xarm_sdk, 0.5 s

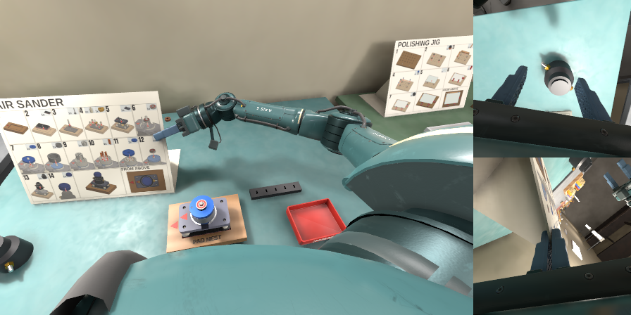R 565 -57 161, 24 93 -29, -78 36 50, 3. L 435 381 154, -1 0 -100, 64 76 0, 70. Base. Head -30 48. Camera 97 -39 529, 58 -33 -74, -50 -87 0
right.set_servo_cartesian([564.7, -57.2, 160.8, 119.7, 54.5, -169.8])
right.set_gripper_position(22)
left.set_servo_cartesian([435.3, 381.3, 153.8, -179.9, -0.5, 139.9])
left.set_gripper_position(541)
base.move(0.0, 0.0, 0.0)
head.move(-30.0, 48.0)

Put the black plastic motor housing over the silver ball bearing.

right.set_servo_cartesian([564.7, -57.2, 158.0, 120.4, 53.5, -169.2])
right.set_gripper_position(215)
left.set_servo_cartesian([435.8, 381.2, 153.6, -179.9, -0.6, 139.9])
base.move(0.0, 0.2, 0.0)
